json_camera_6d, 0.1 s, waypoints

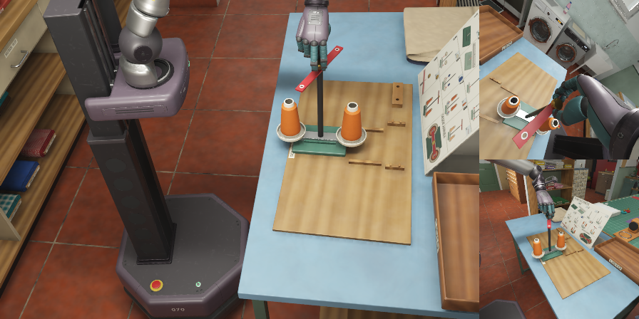R 203 -245 1425, 10 70 70, -21 71 -67, 19, tips 11 29 124, 25 62 125, 5 64 125, -10 43 56, -22 42 51. Base. Camera 1186, -11 -68 -73
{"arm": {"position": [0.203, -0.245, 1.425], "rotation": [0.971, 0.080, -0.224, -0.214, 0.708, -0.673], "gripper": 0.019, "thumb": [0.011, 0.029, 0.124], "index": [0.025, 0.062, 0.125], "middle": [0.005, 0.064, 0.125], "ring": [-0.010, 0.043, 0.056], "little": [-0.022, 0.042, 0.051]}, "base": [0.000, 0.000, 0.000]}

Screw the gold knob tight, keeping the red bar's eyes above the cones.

{"arm": {"position": [0.202, -0.244, 1.424], "rotation": [0.969, 0.087, -0.232, -0.225, 0.705, -0.673], "gripper": 0.006, "thumb": [0.018, 0.037, 0.123], "index": [0.023, 0.059, 0.124], "middle": [0.006, 0.061, 0.124], "ring": [-0.010, 0.043, 0.056], "little": [-0.021, 0.041, 0.052]}, "base": [0.000, 0.000, 0.000]}
